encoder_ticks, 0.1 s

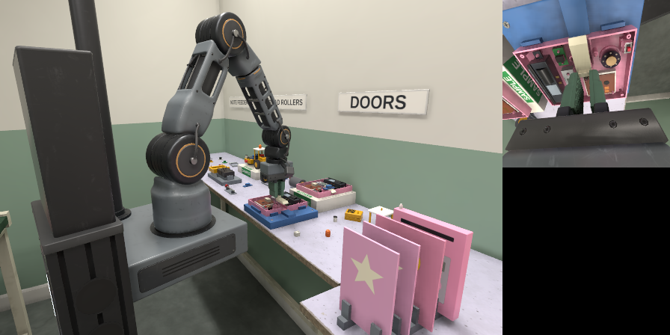R joints -5 21 127 0 32 107, 415 31 81, 0 0 -100, -98 21 0, 13. Torso joints 491. Base. Camera -227 -613 385, 62 75 -23, 77 -64 -2
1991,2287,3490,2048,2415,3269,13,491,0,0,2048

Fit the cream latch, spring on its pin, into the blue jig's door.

1992,2296,3490,2050,2405,3267,7,491,0,0,2048
